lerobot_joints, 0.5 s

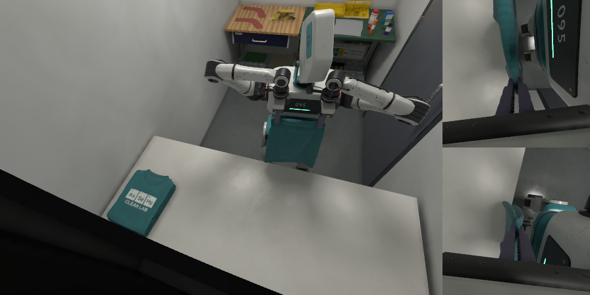R joints 146 35 -94 124 -36 89 -3, 226 -103 366, 0 1 -100, -100 0 0, 7. L joints 122 30 -69 123 135 -103 13, 229 98 367, 0 1 -100, -100 0 0, 9. Torso joints 370. Base. Camera 1009 -104 1218, -54 -23 -81, -24 97 -11
{"right_j1.pos": 146.5, "right_j2.pos": 35.1, "right_j3.pos": -94.2, "right_j4.pos": 124.1, "right_j5.pos": -35.7, "right_j6.pos": 88.6, "right_j7.pos": -3.2, "right_grip.pos": 5, "left_j1.pos": 121.8, "left_j2.pos": 30.1, "left_j3.pos": -68.7, "left_j4.pos": 123.0, "left_j5.pos": 134.5, "left_j6.pos": -103.3, "left_j7.pos": 13.3, "left_grip.pos": 7, "t1.pos": 369.7, "forward.pos": 0.0, "left.pos": 0.0, "turn_left.pos": 0.0}

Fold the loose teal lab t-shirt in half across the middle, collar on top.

{"right_j1.pos": 146.5, "right_j2.pos": 35.2, "right_j3.pos": -94.2, "right_j4.pos": 124.1, "right_j5.pos": -35.7, "right_j6.pos": 88.7, "right_j7.pos": -3.1, "right_grip.pos": 4, "left_j1.pos": 121.8, "left_j2.pos": 30.1, "left_j3.pos": -68.6, "left_j4.pos": 123.1, "left_j5.pos": 134.6, "left_j6.pos": -103.2, "left_j7.pos": 13.2, "left_grip.pos": 4, "t1.pos": 369.8, "forward.pos": -13.2, "left.pos": 1.0, "turn_left.pos": -5.5}
